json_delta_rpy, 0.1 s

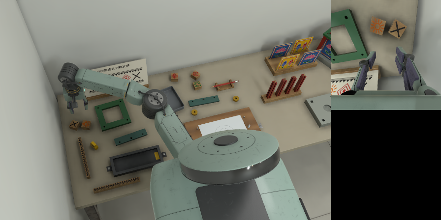R 755 415 71, 2 1 -100, 5 100 1, 52. Base. Camera -202 252 1446, 53 -13 -84, -21 -98 2

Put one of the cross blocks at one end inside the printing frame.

{"arm": {"position": {"x": -2.4, "y": 1.3, "z": 0.1}, "rotation": {"roll": 0.0, "pitch": 0.0, "yaw": 4.1}}}
